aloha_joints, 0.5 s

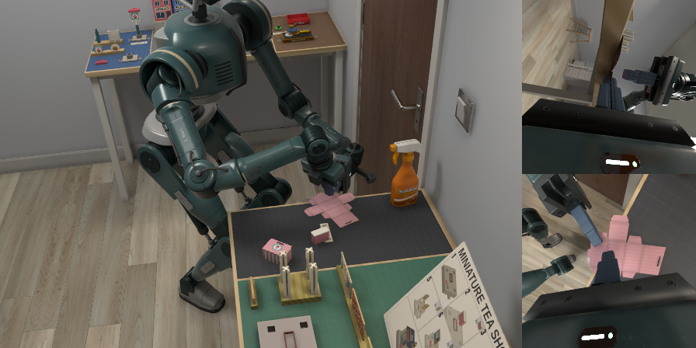R joints 51 36 -47 92 -111 93 -34, 510 -171 44, 7 28 -96, 96 -26 -1, 0. L joints 30 -3 -30 55 -73 61 -9, 498 -131 2, 6 -100 1, 0 1 100, 0. Torso joints 265. Base. Camera 1005 -1358 1060, -41 69 -59, 88 47 -6
[0.520, -0.054, -0.518, 0.954, -1.277, 1.063, -0.150, 0.00, 0.898, 0.636, -0.817, 1.609, -1.931, 1.618, -0.586, 0.00, 0.265, 0.000, 0.000, 0.000]

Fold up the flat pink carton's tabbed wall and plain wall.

[0.488, 0.032, -0.670, 1.078, -1.146, 0.861, -0.142, 0.02, 0.898, 0.636, -0.817, 1.609, -1.931, 1.618, -0.585, 0.00, 0.265, 0.000, 0.000, 0.000]
